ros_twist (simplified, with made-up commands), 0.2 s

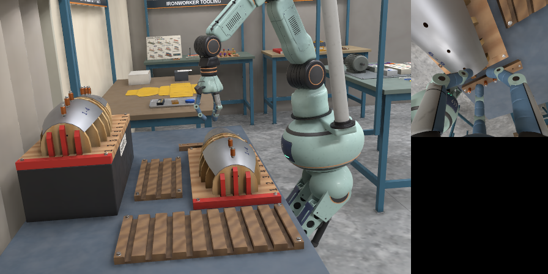R 380 186 154, 0 0 -100, 49 -87 0, 30, tips 0 -23 147, 20 11 147, -20 12 147. Base. Camera 505 1695 517, -6 -96 -28, -100 8 -5

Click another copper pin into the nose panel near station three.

twist: {linear: {x: 0.038, y: -0.254, z: -0.089}, angular: {x: 0.00, y: 0.00, z: 0.00}}
gripper: {position: 0.030}
thumb: {thumb_x: 0.000, thumb_y: 0.000, thumb_z: 0.000}
index: {index_x: 0.000, index_y: 0.000, index_z: 0.000}
middle: {middle_x: 0.000, middle_y: 0.000, middle_z: 0.000}
cmd_vel: {linear: {x: 0.000, y: 0.000}, angular: {z: 0.00}}
